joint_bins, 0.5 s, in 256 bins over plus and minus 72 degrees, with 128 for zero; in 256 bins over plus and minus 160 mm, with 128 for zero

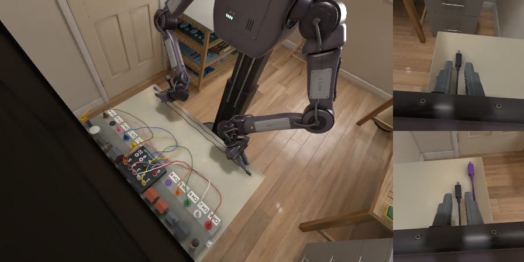R joints 17 36 -86 87 31 -106 -48, 278 -295 846, 2 -79 -62, -100 -3 0, 19. L joints 12 40 -80 89 24 -105 -42, 265 320 846, -2 79 -61, 100 2 0, 19. Torso joints 925. Base. Camera 738 342 1661, -45 -32 -84, -70 71 10

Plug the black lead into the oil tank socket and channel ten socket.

125 129 131 125 128 133 126 44 125 129 131 124 128 133 127 44 128 128 128 128
